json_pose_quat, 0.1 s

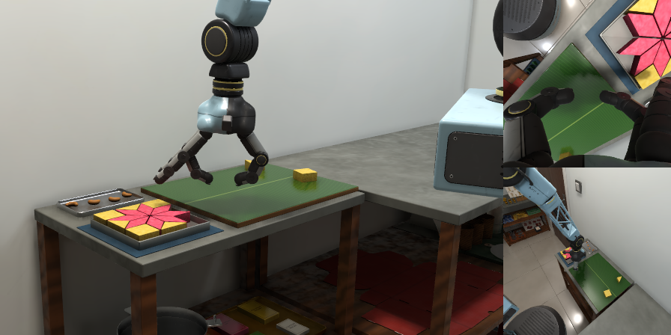R 617 -139 849, 3 1 -100, 92 40 4, 41, tips 0 -34 158, 30 123 159, 0 31 160, -30 123 159. Camera 99 906 1174, 39 -89 -24, -91 -41 2
{"arm": {"position": [0.617, -0.139, 0.849], "rotation": [0.011, 0.547, 0.837, 0.014], "gripper": 0.041, "thumb": [0.000, -0.034, 0.158], "index": [0.030, 0.123, 0.159], "middle": [0.000, 0.031, 0.160], "ring": [-0.030, 0.123, 0.159]}}

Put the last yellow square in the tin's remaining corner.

{"arm": {"position": [0.604, -0.193, 0.850], "rotation": [0.013, 0.628, 0.778, 0.013], "thumb": [0.000, -0.033, 0.158], "index": [0.030, 0.125, 0.156], "ring": [-0.030, 0.125, 0.156]}}
